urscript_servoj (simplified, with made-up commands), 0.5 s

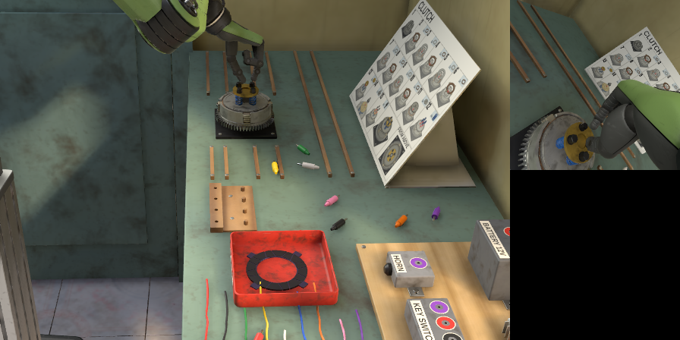R joints -7 42 92 -81 68, 371 -526 121, -18 -14 -97, 43 -90 5, 5, tips 13 33 123, 16 60 125, 7 44 66, -10 42 59. Torso joints 918. Base. Camera -1148 -604 814, 85 3 -53, 5 -100 3
servoj([-0.1244, 0.7363, 1.6092, -1.4054, 1.1821])
rq_move(243)
set_thumb([0.013, 0.033, 0.123])
set_index([0.016, 0.060, 0.125])
set_middle([0.007, 0.044, 0.066])
set_ring([-0.010, 0.042, 0.059])
set_torso([0.918])
set_base([0.000, 0.000, 0.0000])

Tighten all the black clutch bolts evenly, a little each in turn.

servoj([-0.3514, 0.8089, 1.7493, -1.1274, 0.9193])
rq_move(239)
set_thumb([0.015, 0.032, 0.124])
set_index([0.015, 0.063, 0.126])
set_middle([0.006, 0.044, 0.072])
set_ring([-0.010, 0.040, 0.066])
set_base([0.000, 0.000, -0.0003])
